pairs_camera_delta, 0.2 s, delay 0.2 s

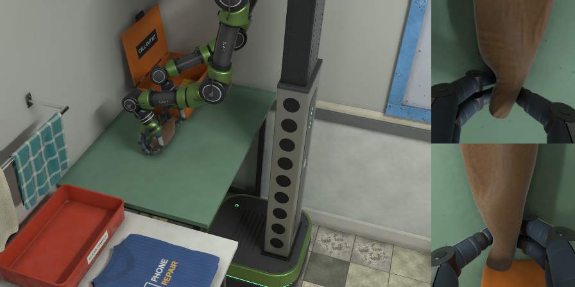R -181 -89 2393, -5 79 62, -94 -25 24, 1, tips 0 -9 142, 12 9 145, -12 8 144. L -258 28 2237, -5 78 62, 94 25 -24, 0, tips 0 7 141, 12 -11 145, -12 -10 145. Base. Camera 1401, 1 -80 -60

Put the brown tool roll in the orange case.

R: position x=+3 y=-24 z=-13 rotation rx=+2.4 ry=-3.6 rz=+4.8 grip=-1 thumb thumb_x=+0 thumb_y=+18 thumb_z=-9 index index_x=+0 index_y=-15 index_z=-6 middle middle_x=+0 middle_y=-15 middle_z=-7 | L: position x=+0 y=-20 z=-19 rotation rx=+1.8 ry=-3.7 rz=+4.9 grip=-1 thumb thumb_x=+0 thumb_y=-16 thumb_z=-8 index index_x=+0 index_y=+16 index_z=-7 middle middle_x=+0 middle_y=+15 middle_z=-7 | base forward=+0 left=+0 turn_left=+0.0
